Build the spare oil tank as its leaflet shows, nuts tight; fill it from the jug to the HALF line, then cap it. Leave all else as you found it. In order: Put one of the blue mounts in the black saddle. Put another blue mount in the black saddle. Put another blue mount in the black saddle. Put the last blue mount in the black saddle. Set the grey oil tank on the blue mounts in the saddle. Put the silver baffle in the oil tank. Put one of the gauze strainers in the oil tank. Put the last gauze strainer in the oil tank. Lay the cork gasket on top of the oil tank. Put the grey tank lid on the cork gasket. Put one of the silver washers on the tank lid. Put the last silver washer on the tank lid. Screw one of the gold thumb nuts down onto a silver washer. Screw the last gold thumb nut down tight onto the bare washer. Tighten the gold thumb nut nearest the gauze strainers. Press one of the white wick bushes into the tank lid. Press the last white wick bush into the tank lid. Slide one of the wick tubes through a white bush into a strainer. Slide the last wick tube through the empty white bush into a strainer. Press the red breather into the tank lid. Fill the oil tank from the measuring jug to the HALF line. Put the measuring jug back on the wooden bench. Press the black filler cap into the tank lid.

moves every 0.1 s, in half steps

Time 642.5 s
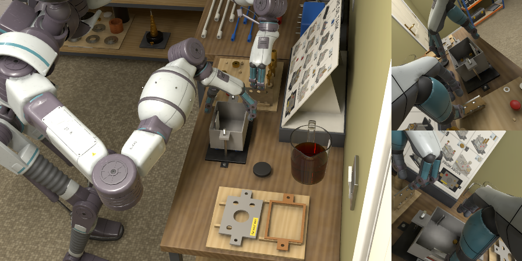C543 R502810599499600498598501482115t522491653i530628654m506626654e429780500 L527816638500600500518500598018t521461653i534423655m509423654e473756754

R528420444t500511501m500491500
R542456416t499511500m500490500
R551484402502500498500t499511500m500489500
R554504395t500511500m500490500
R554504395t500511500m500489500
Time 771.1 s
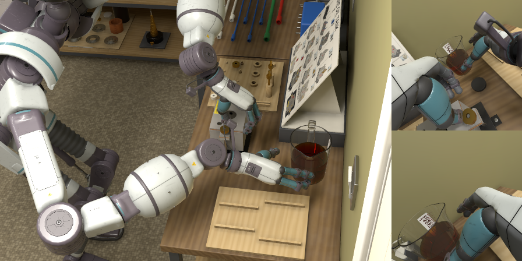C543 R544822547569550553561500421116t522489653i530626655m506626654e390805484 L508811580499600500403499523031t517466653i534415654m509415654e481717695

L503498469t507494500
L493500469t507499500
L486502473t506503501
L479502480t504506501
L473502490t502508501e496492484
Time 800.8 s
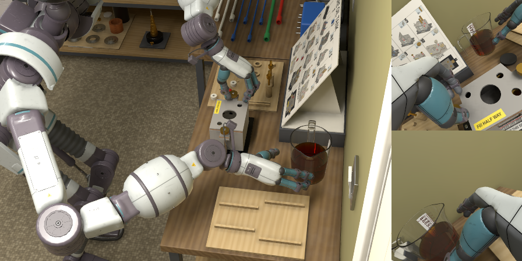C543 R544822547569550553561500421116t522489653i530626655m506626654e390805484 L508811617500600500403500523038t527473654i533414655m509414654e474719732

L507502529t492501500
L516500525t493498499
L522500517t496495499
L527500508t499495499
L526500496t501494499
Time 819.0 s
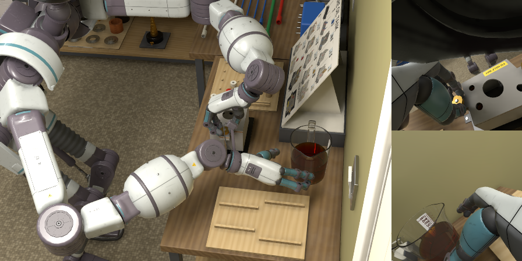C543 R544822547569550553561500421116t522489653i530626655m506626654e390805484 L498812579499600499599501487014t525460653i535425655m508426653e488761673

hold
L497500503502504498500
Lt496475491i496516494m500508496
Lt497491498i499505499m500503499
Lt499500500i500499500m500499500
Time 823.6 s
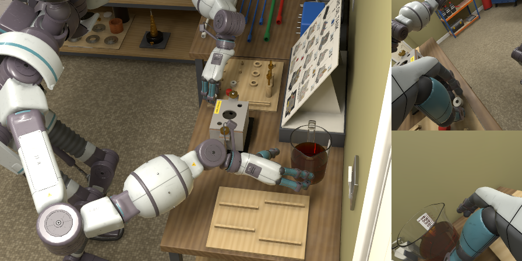C543 R544822547569550553561500421116t522489653i530626655m506626654e390805484 L489836648499600500535501593026t521466653i533419655m509419654e459769772

L500504500
L500502500
Lt500498500i500502500m500502500
Lt500494500i500505500m500505500
Li500505500m500505500
Lt500495500i500505500m500505500
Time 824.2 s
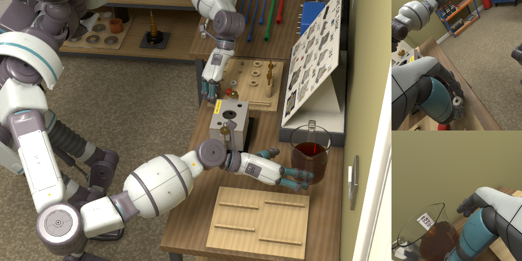C543 R544822547569550553561500421116t522489653i530626655m506626654e390805484 L489837648500600500535501594017t521461653i533423655m509424655e459769772

Lt500495500i500505500m500505500
Lt500499500i500501500m500505500
Lt500498500i500502500m500501500
Lt501492498i500504499m500502499
Lt501485495i499507497m500505497
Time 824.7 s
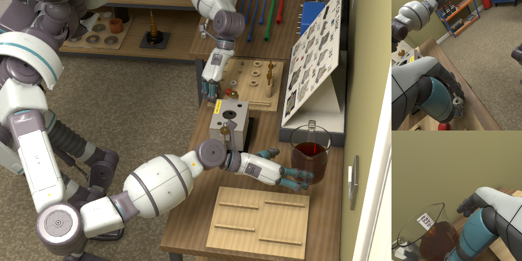C543 R544822547569550553561500421116t522489653i530626655m506626654e390805484 L489837648500600500535501593014t521460654i534426655m509427655e459769772

Lt502481494i498509497m499507496
L500496500t501483495
L500474500t501485495e502484498
L500452500i499509497e499474504
L502458500
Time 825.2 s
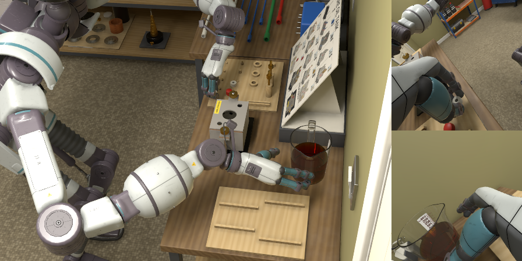C543 R544822547569550553561500421116t522489653i530626655m506626654e390805484 L489831648500600499535501594010t522457653i534426655m508428654e459766772

L500480500
hold
hold
L500500500
Lt499486496
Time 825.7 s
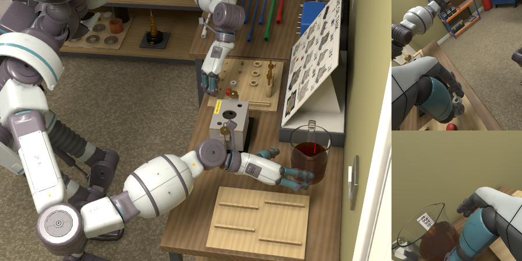C543 R544822547569550553561500421116t522489653i530626655m506626654e390805484 L489829648500600499535501594009t523457653i534427655m508427654e459765773

L500492500
L500458500
L502420498e500468500
L502398489e505458495
L505402476e516458480
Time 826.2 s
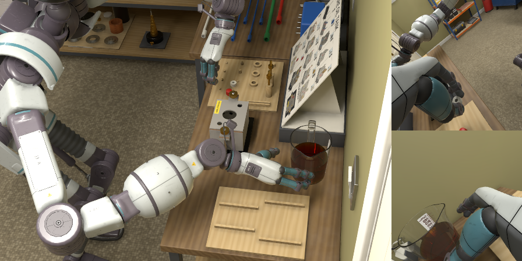C543 R544822547569550553561500421116t522489653i530626655m506626654e390805484 L489813646500600499535501594010t522457653i534427654m508427654e459760772

L513426448e535472457
L523452421498500502500e551478435
L527482404e561490416
L530494399498500502500e558492413
L528502399e554496412
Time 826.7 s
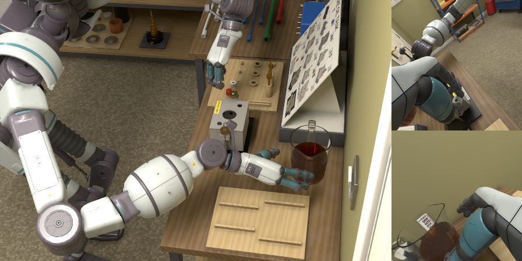C543 R544822547569550553561500421116t522489653i530626655m506626654e390805484 L495804625498600499536502593010t522457653i534427654m508427654e471755756

L526504400496500501500e549502411
L528504399e545504410
L530504399e541504409
L530504399498500498500e536504408
L527506402496500501500e531506411
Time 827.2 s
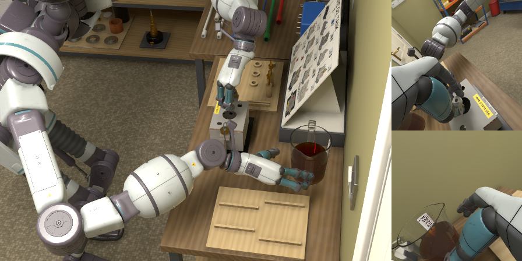C543 R544822547569550553561500421116t522489653i530626655m506626654e390805484 L503805599496600497536504593010t522457653i534427654m508427654e483755732

L522514417e522508427
L517526439e516510443
L509528469
L504520491
L500510502t498486495i498509497
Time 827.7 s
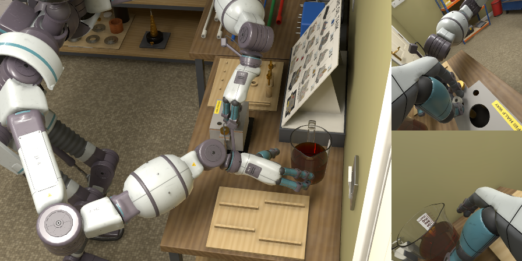C543 R544822547569550553561500421116t522489653i530626655m506626654e390805484 L506810589496600496536505593010t522457653i534427654m508427654e487757719

L500504502
L500502500
hold
hold
hold
L502504500498500498500
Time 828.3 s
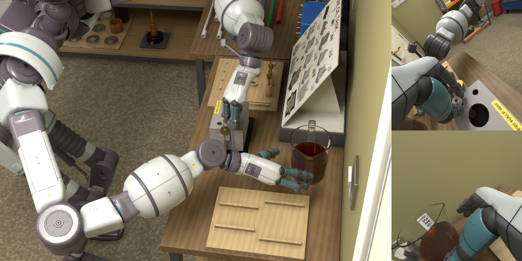C543 R544822547569550553561500421116t522489653i530626655m506626654e390805484 L506810589496600496536505593010t520457653i534428654m508427654e487758719

L502508500
L502512500
L500512498
hold
L500508500
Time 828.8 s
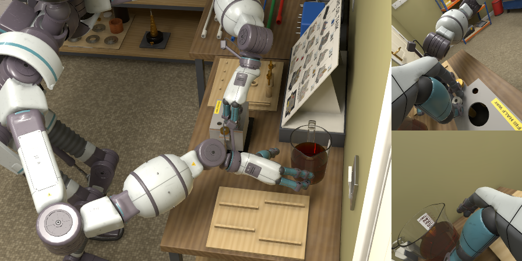C543 R544822547569550553561500421116t522489653i530626655m506626654e390805484 L506812589497600495536506593010t520457653i534428654m508427654e487759720

hold
Lt501486495m501507497
Lt501489497i498506498m500505498
L500502500t500496499i499502499m500502499
L500498500t499500500i500499500m499500500
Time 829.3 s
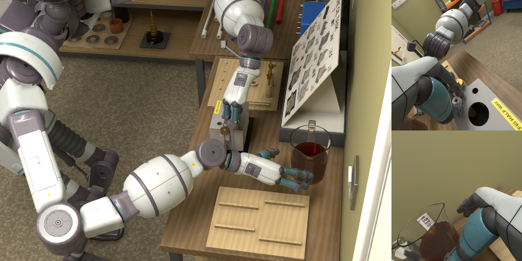C543 R544822547569550553561500421116t522489653i530626655m506626654e390805484 L506812589497600495536505593011t520458653i534427654m508427654e487759720

L500498502t500501500m500499500
hold
Lt500501500i500499500m500499500
Lt500502500i500497500m500497500
Lt500505500i500494500m500494500
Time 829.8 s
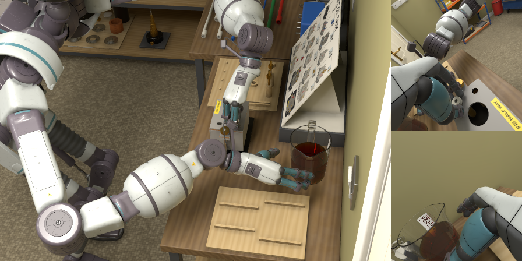C543 R544822547569550553561500421116t522489653i530626655m506626654e390805484 L506811589497600495536506593016t520460653i534425655m508424654e487759720

Lt501505500
Lt501502500m501498500
hold
hold
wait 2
L500488498498498500500
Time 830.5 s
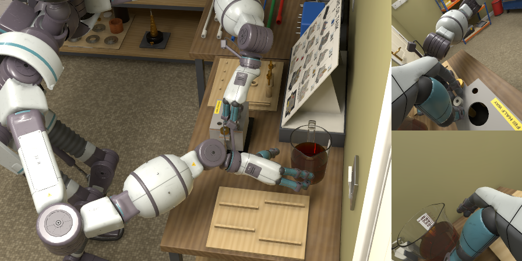C543 R544822547569550553561500421116t522489653i530626655m506626654e390805484 L506811589497600495536506593024t521464653i534420655m509420654e487759720

L499474494498496500500
L498472484490488502500e498492509
L493486469481476504500e495504522
L493502469479474505500e494516526
L495510477482482504500e496518517
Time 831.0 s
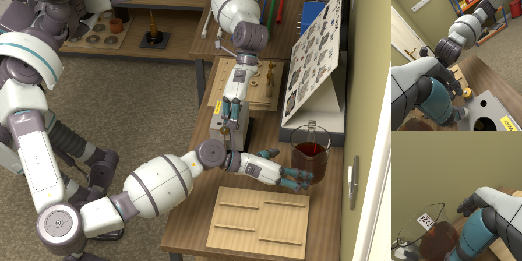C543 R544822547569550553561500421116t522489653i530626655m506626654e390805484 L505807583496599484523516596024t521464653i534420655m509420654e486759723

L497514488490490502500
L499518494
L500522498
L500528498t501501501
L501528496
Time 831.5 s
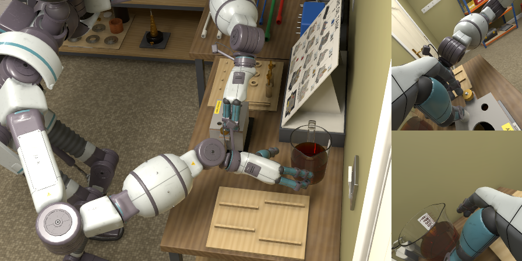C543 R544822547569550553561500421116t522489653i530626655m506626654e390805484 L505809582496598480518520596022t520462652i534420655m509420654e485760724

Lt502503501
Lt502503501
Lt501504501
L499516494t501504502
L499500496
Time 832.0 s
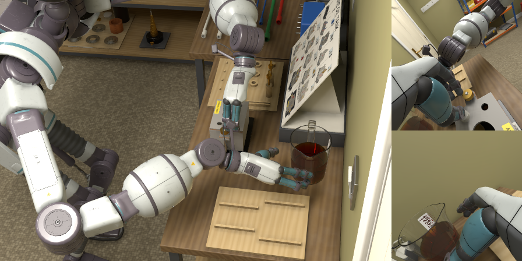C543 R544822547569550553561500421116t522489653i530626655m506626654e390805484 L505809582497598481518519596023t521463652i534420655m509420654e486760724

L499490496
L500486498496500501500
L500486500t501500500
Lt500498499
hold
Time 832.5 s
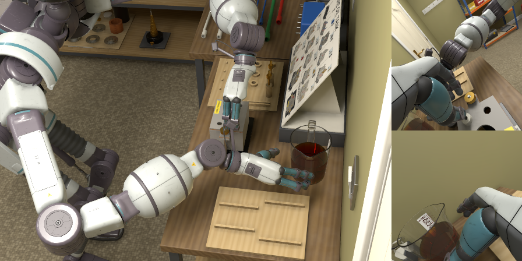C543 R544822547569550553561500421116t522489653i530626655m506626654e390805484 L505806582496598480518521596025t522466654i534420655m509420654e485760724

L500500498
hold
hold
L500480529502486502500t499501500i500499500m500499500e489468533
L501466559505472503500e476444567
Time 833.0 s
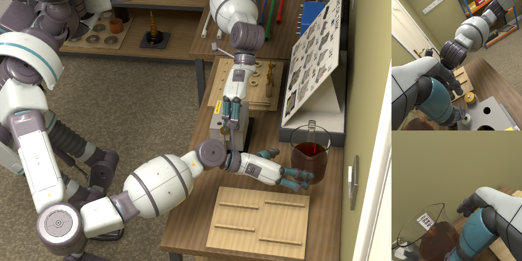C543 R544822547569550553561500421116t522489653i530626655m506626654e390805484 L505805583496598480515520597025t522465653i534420655m509420654e485758726

L502470590507458503500e462432595
L501490604507452503500e455438600
L503500610507448505500e445442603
L503502610507448505500e442446595
L502506608509448504500
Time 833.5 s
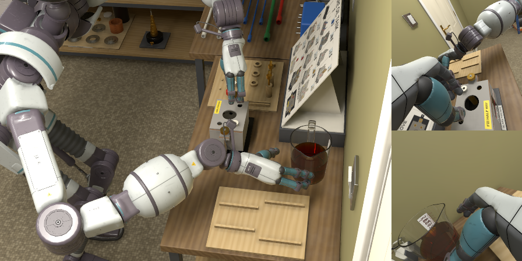C543 R544822547569550553561500421116t522489653i530626655m506626654e390805484 L505802609500599485473515595026t521465653i534419655m509419654e473743751

L502504608509448504500
L502502608509446504500
L502502608509446504500e445488566
L502502608511446504500e446490561
L502502608511448504500e447496557
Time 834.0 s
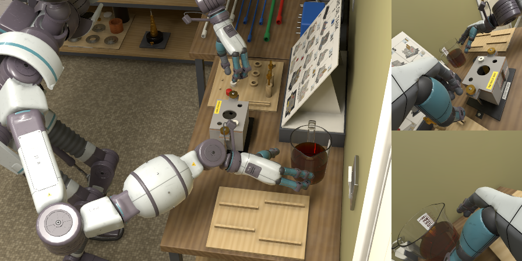C543 R544822547569550553561500421116t522489653i530626655m506626654e390805484 L506803637502600492432508573026t521465653i534419655m509419654e458739771

L502506608512448506500e450500552
L503508604510448506500e455502545
L504524589509452504500
L502544571509462502500
L502568547509478502500
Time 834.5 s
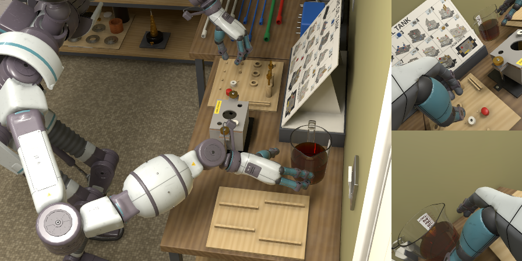C543 R544822547569550553561500421116t522489653i530626655m506626654e390805484 L506807661501600498408502539026t521465653i534419655m509419654e447742782

L501584524e504530501
L500594510502498502500e511530493
L500588502e513530493
L500558500
L498528500
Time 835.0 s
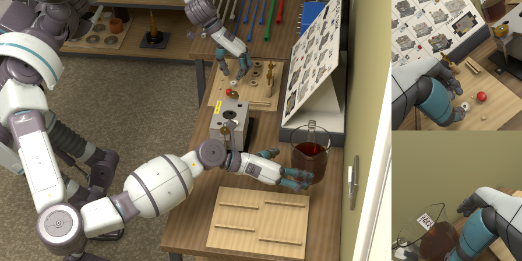C543 R544822547569550553561500421116t522489653i530626655m506626654e390805484 L506828664499600500406499535026t521465653i534419655m509419654e449749782

hold
L500502500
hold
hold
L500514498
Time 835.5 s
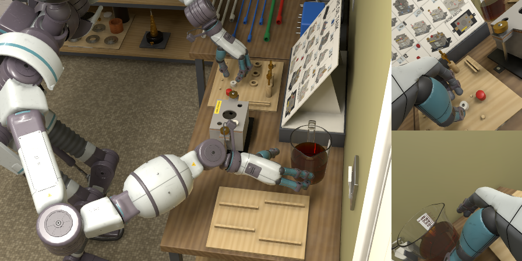C543 R544822547569550553561500421116t522489653i530626655m506626654e390805484 L506829664500600500407500536026t521465653i534419655m509419654e449750782

L500528498502500498500
L500536498
L500534498500500500500
L500524500
L498512500
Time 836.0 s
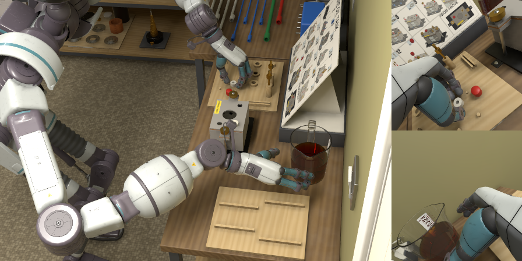C543 R544822547569550553561500421116t522489653i530626655m506626654e390805484 L506836664500600500407500536026t521465653i534419655m509419654e450753781

L500504500
L500500500
hold
Lt500498500i500502500m500501500
Lt500494500i500505500m500505500
hold
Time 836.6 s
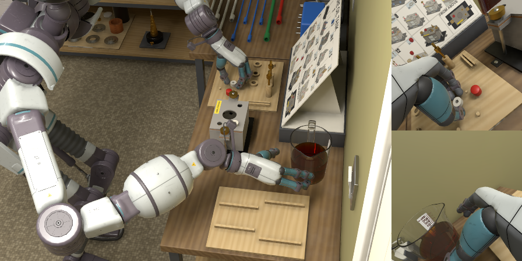C543 R544822547569550553561500421116t522489653i530626655m506626654e390805484 L506836664500600500407500536024t521464653i534420655m509420654e450754781

Lt500495500i500505500m500505500
Lt500495500i500505500m500505500
Lt500495500i499505500m500505500
Lt500498500i499501500m500501500
Lt501492497i499503498m500502498
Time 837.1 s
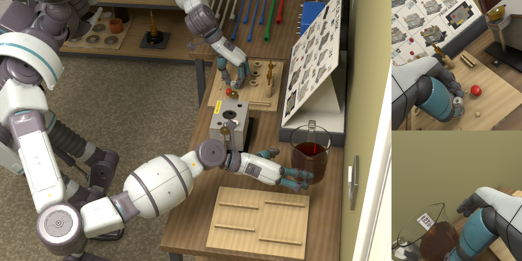C543 R544822547569550553561500421116t522489653i530626655m506626654e390805484 L506836664500600500407500536013t521459654i534426655m509426655e450754781

Lt502486495i499506497m499505497
Lt502483494i499508497m499507497
L500496500
L500474500i498509497e498484502
Re498496500 L500454500e493474504
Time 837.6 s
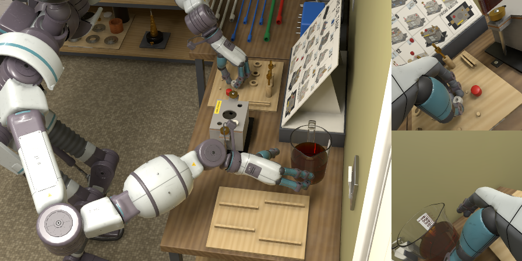C543 R544822547569550553561500421116t522489653i530626655m506626654e390805484 L506835664500600500406500535010t521456653i534426654m509427654e450753781

L500458500t501486496
L498482500
L500494500
hold
L500500500
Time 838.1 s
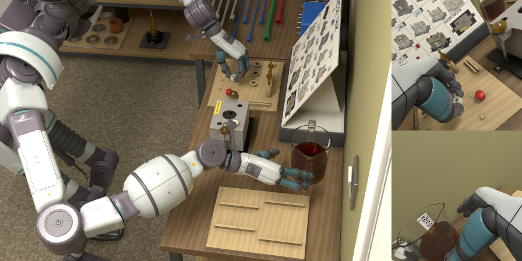C543 R544822547569550553561500421116t522489653i530626655m506626654e390804484 L506829664500600500407500536010t521456653i534426654m509427654e449750782

hold
L500492500
L500456498
L500416492e494464499
L495400470500494500500e513448476
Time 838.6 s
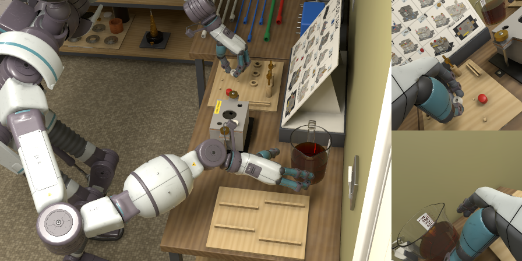C543 R544822547569550553561500421116t522489653i530626655m506626654e390805484 L506821663500600500407500535010t521456653i534426654m509427654e448747782

L489412445502486500500
L485440415502478500500
L483464397502472498500e585450388
L480484388502470498500e591452368
L480486388502470498500e585458360
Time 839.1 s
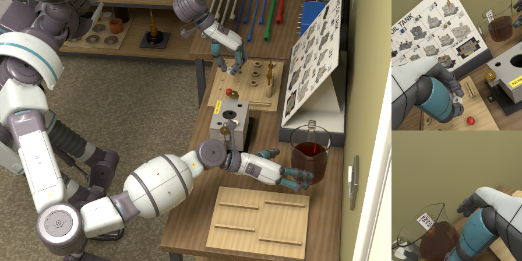C543 R544822547569550553561500421116t522489653i530626655m506626654e390805484 L503807646501600500402501519010t521456653i534426654m509427654e464734761

L479488388502470498500e576460356
L477486388502470498500e565462352
L479486388502472498500e553466346
L479488388502472498500e543474347
L479486390502472498500e533480347
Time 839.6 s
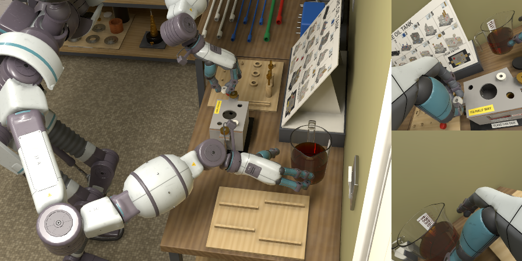C543 R544822547569550553561500421116t522489653i530626655m506626654e390805484 L497803615503600501401503490010t521456653i534426654m509427654e480725723

L479488390502470498500e524488347
L480498396502470498500e516494353
L483512406502474498500e509504369
L488530439502484500500e507516412
L495542470500494500500e507522457
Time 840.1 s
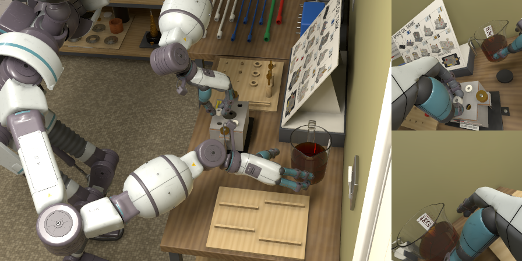C543 R544822547569550553561500421116t522489653i530626655m506626654e390805484 L493804590503600504405504468010t521456653i534426654m509427654e484725689

L499536496
L500522502
L500510502
hold
hold
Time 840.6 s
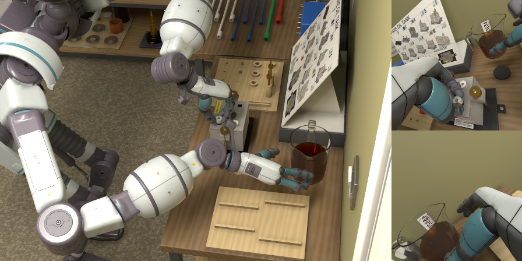C543 R544822547569550553561500421116t522489653i530626655m506626654e390805484 L493810590503600503406504467010t521456653i534426654m509427654e485728687

hold
hold
L500504500
L500508500
L500510500
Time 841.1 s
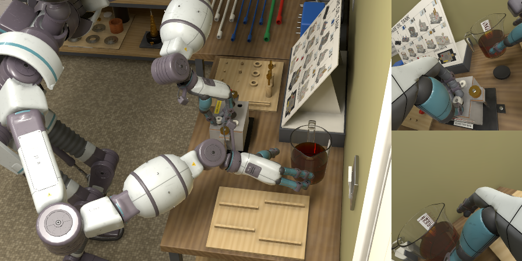C543 R544822547569550553561500421116t522489653i530626655m506626654e390805484 L493811590503600503406504467010t521456653i534426654m509427654e485729687

L502510500
hold
L500504500
Lt503486496m500507497
hold
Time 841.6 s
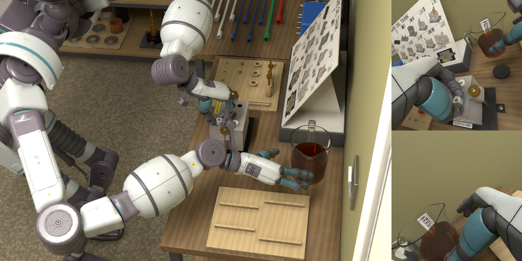C543 R544822547569550553561500421116t522489653i530626655m506626654e390805484 L493812590503600503406504467010t520456653i534426654m509427654e485729687

Lt503489497i499507498m500505498
Lt501496499i500502499m500502499
Lt499500500i500499500m500499500
Lt500501500
Lt500501500i499500500
